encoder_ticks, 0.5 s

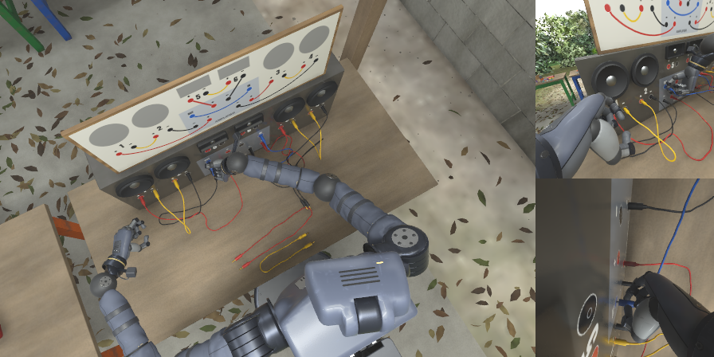R joints 52 -3 -57 61 39 -66 172, 648 135 140, 55 74 -39, -15 -37 -92, 0, tips 12 39 104, 18 58 108, 7 45 62, -10 43 56, -22 42 51. L joints -4 60 9 88 112 -54 -29, 504 418 206, 15 -57 -81, -93 19 -31, 12, tips 17 -28 106, 17 -66 108, 7 -44 74, -10 -40 66, -21 -39 60. Torso joints 803. Base. Camera 172 118 1355, 25 -13 -96, -47 -88 0
2642,2009,1404,2739,2488,1296,4011,0,12,39,104,18,58,108,7,45,62,-10,43,56,-22,42,51,2004,2725,2148,3050,3326,1437,1715,12,17,-28,106,17,-66,108,7,-44,74,-10,-40,66,-21,-39,60,803,0,0,2048

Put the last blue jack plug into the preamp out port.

2676,2002,1379,2684,2524,1327,4002,0,22,65,85,26,27,82,7,45,62,-10,43,56,-22,42,50,2018,2722,2135,3040,3323,1436,1713,11,17,-28,107,17,-66,108,7,-44,74,-10,-40,66,-21,-39,59,805,0,0,2048
